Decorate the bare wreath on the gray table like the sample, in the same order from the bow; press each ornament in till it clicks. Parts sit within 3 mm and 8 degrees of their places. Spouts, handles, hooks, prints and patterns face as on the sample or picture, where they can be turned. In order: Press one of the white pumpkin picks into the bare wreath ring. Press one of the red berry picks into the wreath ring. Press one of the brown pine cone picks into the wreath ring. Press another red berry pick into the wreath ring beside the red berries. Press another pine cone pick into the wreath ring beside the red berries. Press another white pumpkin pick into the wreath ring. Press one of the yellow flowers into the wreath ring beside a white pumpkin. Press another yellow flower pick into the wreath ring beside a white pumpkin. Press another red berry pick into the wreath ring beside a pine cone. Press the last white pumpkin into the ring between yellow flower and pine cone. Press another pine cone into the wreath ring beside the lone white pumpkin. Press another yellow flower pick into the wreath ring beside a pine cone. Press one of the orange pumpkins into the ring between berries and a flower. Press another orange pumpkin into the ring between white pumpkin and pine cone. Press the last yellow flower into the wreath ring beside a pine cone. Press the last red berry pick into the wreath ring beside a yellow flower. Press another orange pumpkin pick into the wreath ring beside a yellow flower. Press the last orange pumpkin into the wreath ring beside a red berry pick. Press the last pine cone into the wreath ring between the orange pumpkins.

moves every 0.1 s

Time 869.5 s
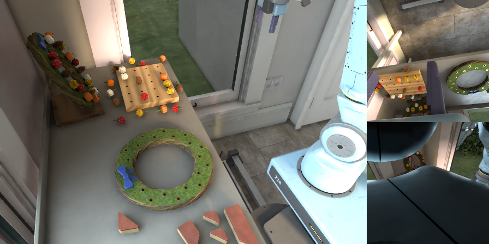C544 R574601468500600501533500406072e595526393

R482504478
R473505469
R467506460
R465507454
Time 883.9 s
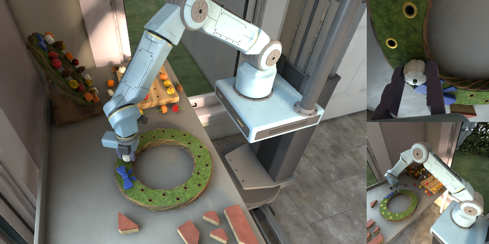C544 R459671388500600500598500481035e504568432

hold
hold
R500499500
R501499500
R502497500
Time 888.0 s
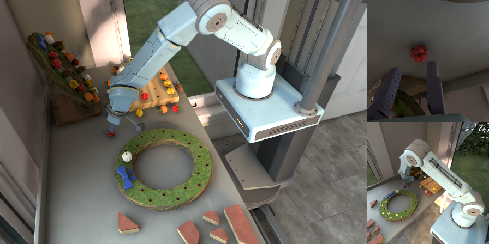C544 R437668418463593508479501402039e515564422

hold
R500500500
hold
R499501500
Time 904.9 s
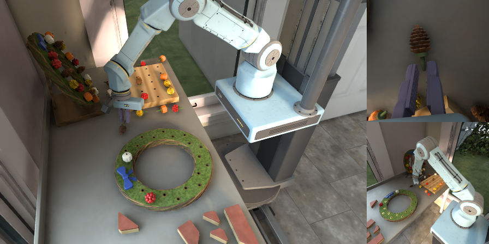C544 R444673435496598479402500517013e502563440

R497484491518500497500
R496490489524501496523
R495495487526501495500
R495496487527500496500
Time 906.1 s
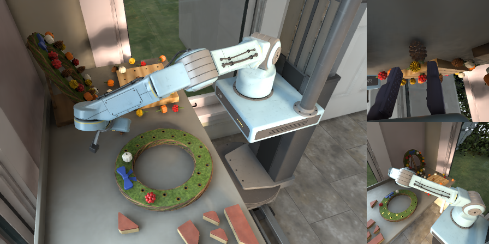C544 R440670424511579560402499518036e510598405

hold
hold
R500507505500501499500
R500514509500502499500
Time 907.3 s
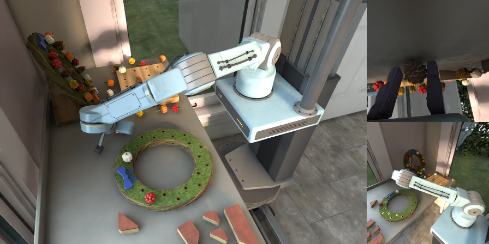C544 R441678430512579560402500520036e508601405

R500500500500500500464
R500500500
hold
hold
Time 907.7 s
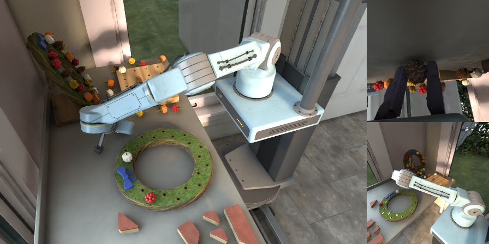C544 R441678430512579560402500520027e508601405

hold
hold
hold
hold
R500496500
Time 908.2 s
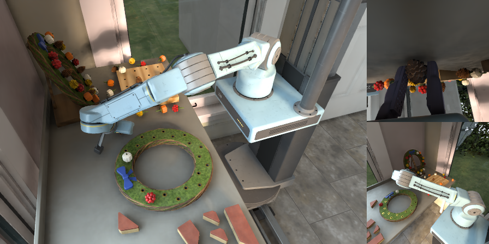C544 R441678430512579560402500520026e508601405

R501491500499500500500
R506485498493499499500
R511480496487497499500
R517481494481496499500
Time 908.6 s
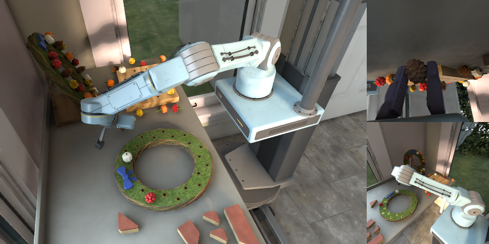C544 R443672429512585552402503518026e511591407

R521486492476496498500
R522489491474495497500
R522490491472495497500
R523491490472495497500
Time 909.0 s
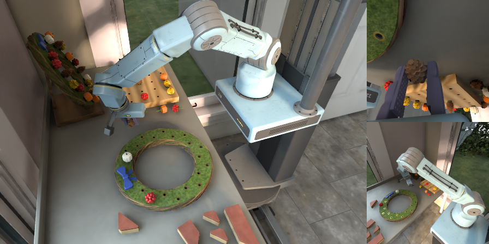C544 R453667425512598518401511508026e514570418

R523492491473495498500
R523492491473495498500
R523492491473495497500
R523492491473495497500
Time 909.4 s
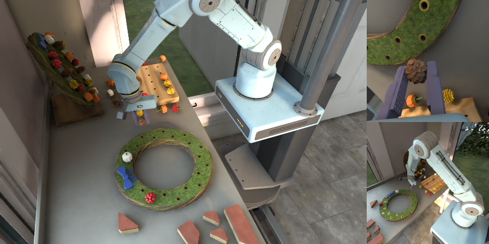C544 R463664421515597478401514495026e513556436

R522493491473495498500
R523494491473495498500
R523494492473495497500
R523494492473494497500
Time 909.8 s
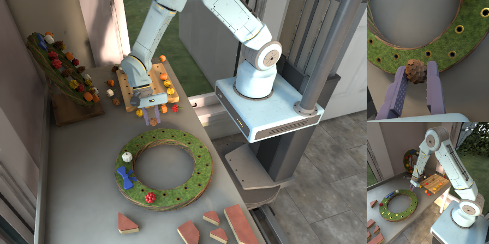C544 R473661417520581444402512483026e508551453

R523495493472494498500
R523496493472495498500
R522497494473495497500
R521501494474495497500
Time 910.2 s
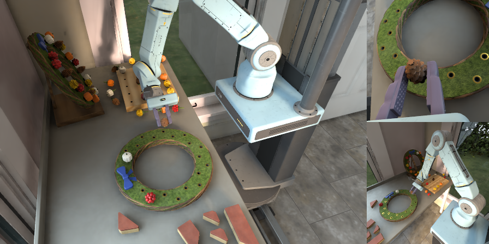C544 R483659414527552419404505471026e499557468

R518504496477496498500
R512506497485497498500
R506506499493498499500
R502504499
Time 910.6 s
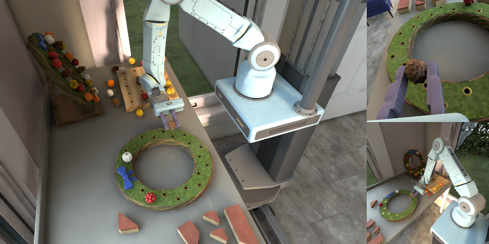C544 R489661412532531411406500466026e490567475

hold
hold
R500501501
R500503501
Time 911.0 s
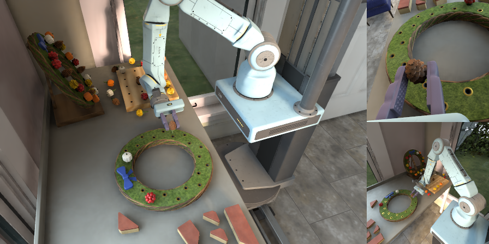C544 R489662412532531411406500466026e490567475

R500504502
R500505501
R500506501
R500506500
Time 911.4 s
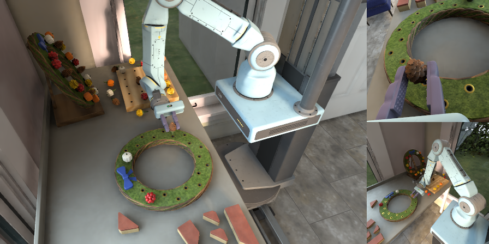C544 R489664413532531411406500466026e488569475

R500505500
R500505500
R500506500
R500506500
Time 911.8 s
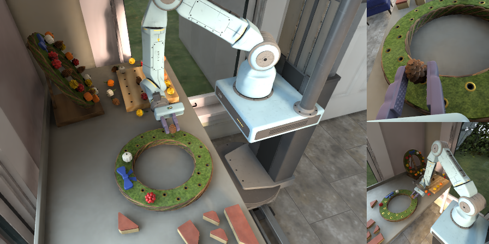C544 R489666413532531411406500466026e487571475

R500506500
R500506500
R500506500
R500506500
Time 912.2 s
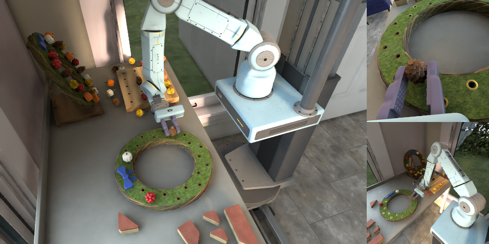C544 R489669413532531411406500466026e486574475

R500505500
R500505500
R500506500
R500507500
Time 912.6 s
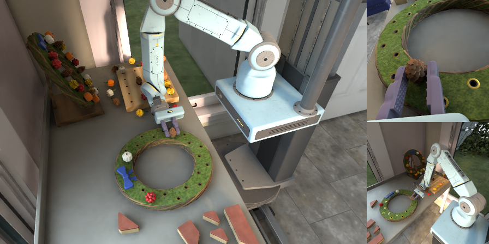C544 R489670413533531411406500466026e485575475

R500509500
R499500500500500500500
R499500500501500501500
hold
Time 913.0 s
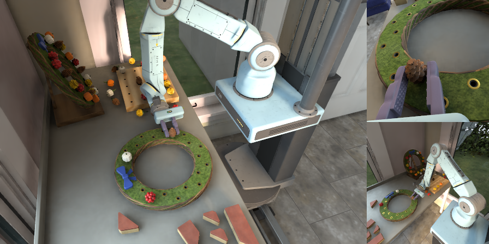C544 R489670413533530410406500466026e485576475

hold
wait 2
R501500500500500500510
R501500500500500500507
hold
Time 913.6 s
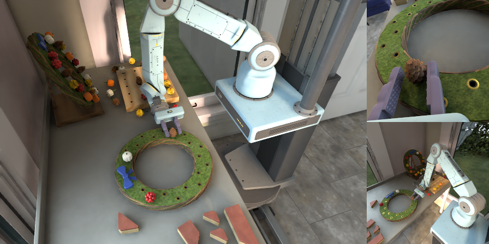C544 R489670413533530410406500466036e484576475

hold
hold
R499500500
R498499500
R498495499
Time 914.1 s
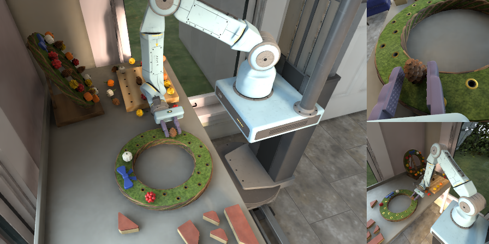C544 R489670413533530410406500466033e485576475

R499491500
R496484508502500501500
R490478518505500502500
R482479533508500503500
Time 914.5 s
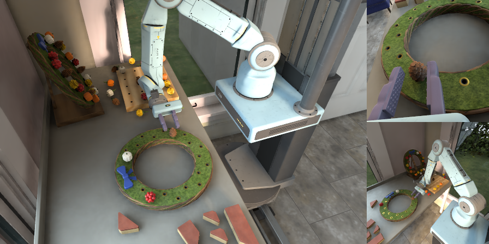C544 R486664416532534412406500466033e489568476

R474484546510501504505
R471489552512501504500
R470493553513500504500
R470497552512500505500
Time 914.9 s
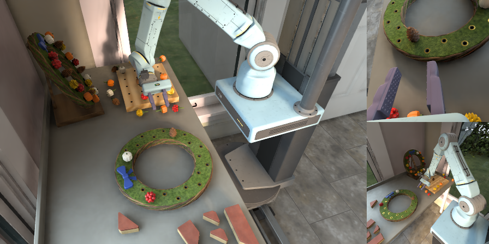C544 R476658435529548418406500467038e496559483

R469499554512500505500
R469502554513500505500
R470505552513500505500
R474508545512500504500
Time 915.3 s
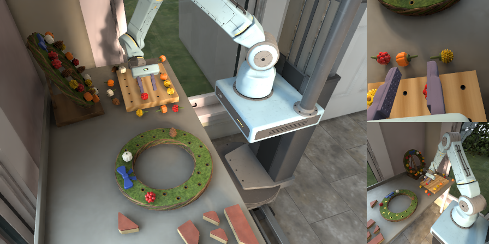C544 R462659461525567430406499466038e497558488

R478512537510500503500
R486512521506500502500
R494511509
R500506501501500501500
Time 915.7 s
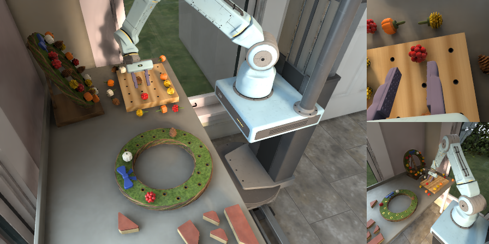C544 R455663472523574437406500466038e494562490

R500502499
R500500499
hold
R500501499
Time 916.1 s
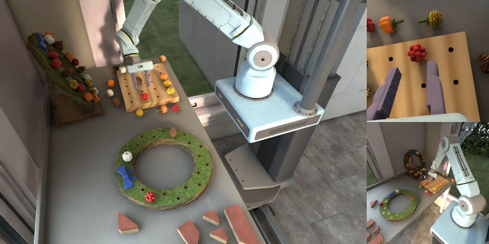C544 R455664472522575437406500466038e494562490

R502506494
R503511488500500499500
R504513487
R504513489
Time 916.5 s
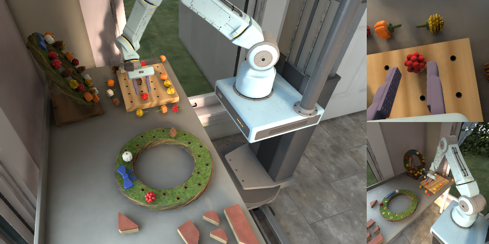C544 R457668468523574437406500466038e492564488

R504511491
R503509492
R502505496
R502502499
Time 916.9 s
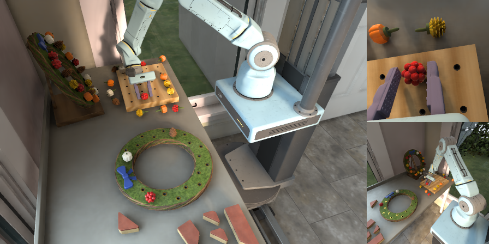C544 R458671465523574437406500466038e491565486

R502500501
hold
hold
R500500500500500500462
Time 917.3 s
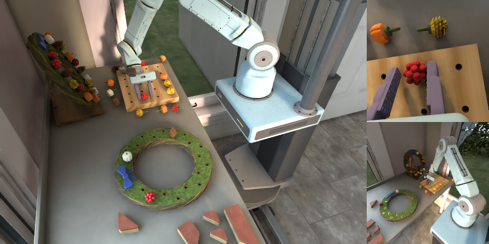C544 R458671465523574437406500466038e491565487

hold
hold
hold
hold
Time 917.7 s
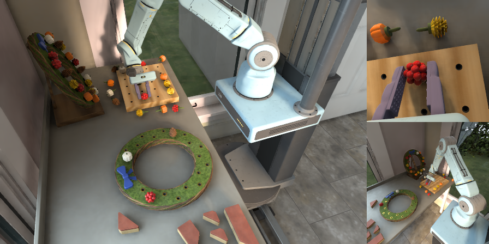C544 R458671465523574437406500466030e491565487

hold
hold
hold
R499495500
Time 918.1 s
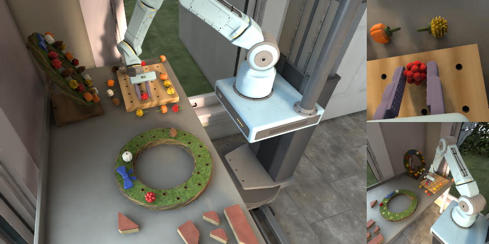C544 R458671465523574437406500466029e491565487

R500489499
R500479495
R501471487
R504473467
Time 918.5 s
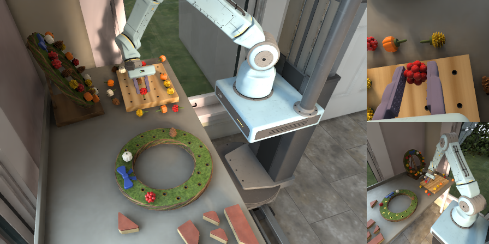C544 R458661461522575437406500467029e496560484

R506482448
R506489438
R506493439
R506495439
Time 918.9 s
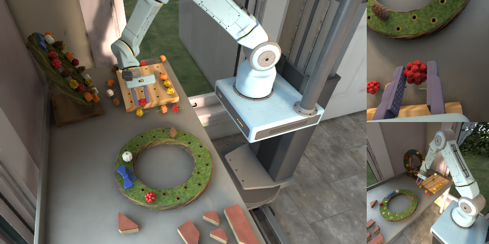C544 R461657435523575437406500466029e500555471

R506496438
R506497437
R506498438
R506499439
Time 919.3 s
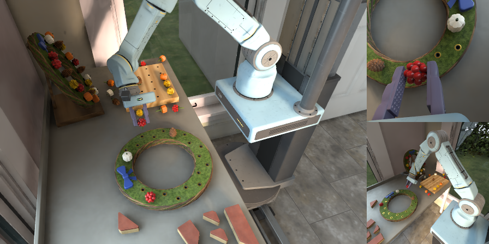C544 R463656411523575437406500466029e503555457

R506500439
R506502439
R506503439
R506505439
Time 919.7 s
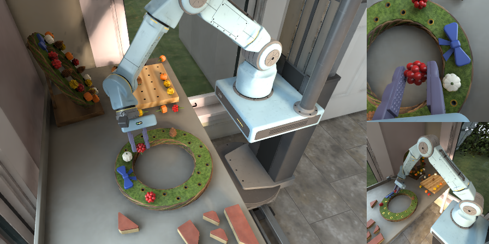C544 R466657380523575437406500466029e505560442

R505507441
R504510449
R504511459
R502510476
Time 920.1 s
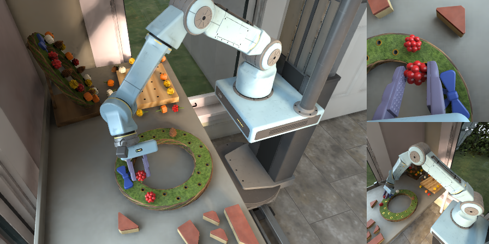C544 R467661359522575437406500466029e506568428

R500508489
R499504498
R500501500
hold
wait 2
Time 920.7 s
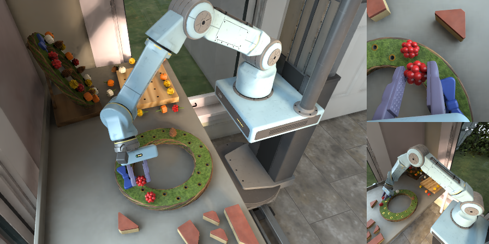C544 R467663358522574437406500467029e506570427

R500502502
R499504502
R499505502
R500506501
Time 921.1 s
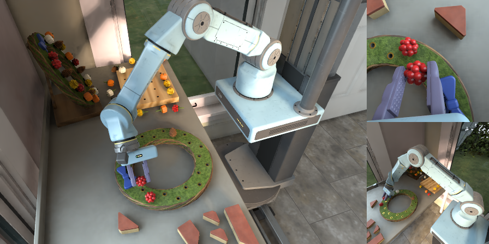C544 R467664359522574437406500467029e505571427

R500506500
R500506500
R500506500
R500506500
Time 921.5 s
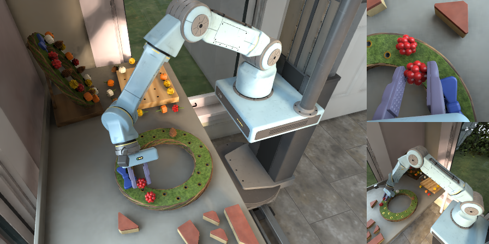C544 R467667359522574437406500467029e504572426

R500506500
R500505500
R500505500
R500506500
